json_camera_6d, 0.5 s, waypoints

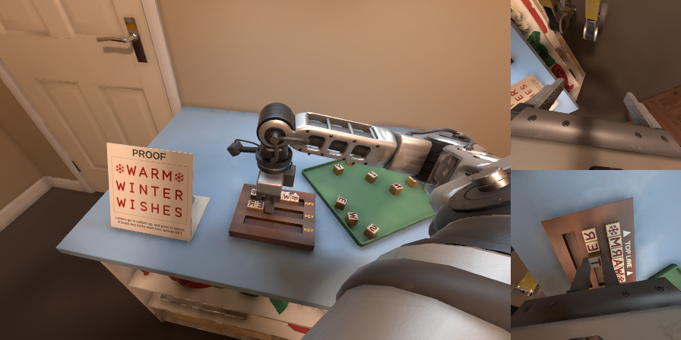R 35 76 533, 0 73 68, 20 -67 72, 21. L -298 147 130, 0 73 68, -79 42 -44, 110. Base. Head -37 43. Camera 473, 0 -73 -68
{"right": {"position": [0.035, 0.076, 0.533], "rotation": [-0.981, -0.133, 0.144, 0.196, -0.668, 0.718], "gripper": 0.021}, "left": {"position": [-0.298, 0.147, 0.130], "rotation": [0.608, 0.541, -0.582, -0.794, 0.415, -0.444], "gripper": 0.110}, "base": [0.000, 0.000, 0.000], "head": [-0.653, 0.751]}

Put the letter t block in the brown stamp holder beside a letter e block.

{"right": {"position": [0.034, 0.085, 0.541], "rotation": [-0.980, -0.134, 0.144, 0.197, -0.668, 0.718], "gripper": 0.012}, "left": {"position": [-0.298, 0.146, 0.131], "rotation": [0.608, 0.541, -0.582, -0.794, 0.415, -0.444], "gripper": 0.110}, "base": [0.000, 0.000, 0.000], "head": [-0.653, 0.751]}
